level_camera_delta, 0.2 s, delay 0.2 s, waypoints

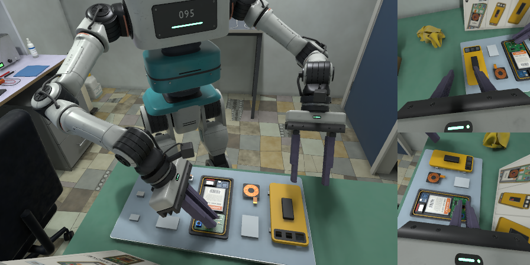R -2 535 337, 55 83 -10, -18 0 -98, 11. L 248 493 414, -11 79 -61, -98 0 19, 62. Base. Camera 585, -3 62 78, 100 6 0

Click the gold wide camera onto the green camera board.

R497508501501501500489 L499500500 B500500500
